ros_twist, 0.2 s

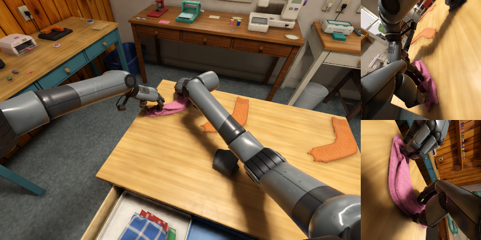R 762 -113 138, 48 -20 -86, 54 84 10, 37, tips 17 21 124, 26 73 126, 6 75 125, -13 40 65. L 681 48 142, 23 -3 -97, -13 99 -6, 34, tips 17 -22 124, 26 -74 124, 6 -72 126, -13 -41 65. Base. Head -7 49. Camera 128 -9 678, 65 -8 -75, -12 -99 0

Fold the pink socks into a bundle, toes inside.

right_twist: {linear: {x: 0.000, y: 0.000, z: 0.000}, angular: {x: 0.00, y: 0.00, z: 0.00}}
right_gripper: {position: 0.046}
right_thumb: {thumb_x: 0.000, thumb_y: 0.007, thumb_z: -0.003}
right_index: {index_x: 0.000, index_y: 0.000, index_z: 0.000}
right_middle: {middle_x: 0.000, middle_y: 0.000, middle_z: 0.000}
right_ring: {ring_x: 0.000, ring_y: 0.000, ring_z: 0.000}
left_twist: {linear: {x: -0.001, y: 0.012, z: -0.001}, angular: {x: 0.00, y: 0.00, z: 0.00}}
left_gripper: {position: 0.042}
left_thumb: {thumb_x: 0.000, thumb_y: 0.000, thumb_z: 0.000}
left_index: {index_x: 0.000, index_y: 0.000, index_z: 0.000}
left_middle: {middle_x: 0.000, middle_y: 0.000, middle_z: 0.000}
left_ring: {ring_x: 0.000, ring_y: 0.000, ring_z: 0.000}
cmd_vel: {linear: {x: 0.000, y: 0.000}, angular: {z: 0.00}}
head: {pan: 0.00, tilt: 0.00}
